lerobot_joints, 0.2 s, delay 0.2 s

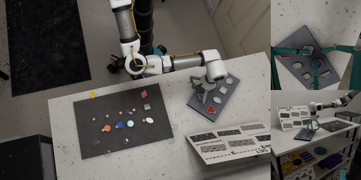R joints 40 28 -64 89 47 -86 -72, 551 -139 23, 0 0 -100, -55 83 0, 41, tips 0 -27 168, 24 13 167, -23 14 167. Torso joints 532. Base. Camera 544 -661 1242, -21 22 -95, 74 67 -1
{"j1.pos": 40.0, "j2.pos": 28.2, "j3.pos": -64.5, "j4.pos": 88.8, "j5.pos": 47.0, "j6.pos": -86.2, "j7.pos": -71.8, "grip.pos": 23, "thumb_x.pos": 0.0, "thumb_y.pos": -26.5, "thumb_z.pos": 167.6, "index_x.pos": 23.7, "index_y.pos": 13.2, "index_z.pos": 167.4, "middle_x.pos": -23.0, "middle_y.pos": 13.5, "middle_z.pos": 167.4, "t1.pos": 532.2, "forward.pos": 0.0, "left.pos": 0.0, "turn_left.pos": 0.0}

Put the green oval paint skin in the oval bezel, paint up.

{"j1.pos": 33.7, "j2.pos": 42.7, "j3.pos": -59.1, "j4.pos": 98.4, "j5.pos": 50.0, "j6.pos": -83.8, "j7.pos": -71.2, "grip.pos": 23, "thumb_x.pos": 0.0, "thumb_y.pos": -26.5, "thumb_z.pos": 167.6, "index_x.pos": 23.7, "index_y.pos": 13.3, "index_z.pos": 167.3, "middle_x.pos": -22.7, "middle_y.pos": 13.0, "middle_z.pos": 167.2, "t1.pos": 532.2, "forward.pos": 0.0, "left.pos": 0.2, "turn_left.pos": 0.0}
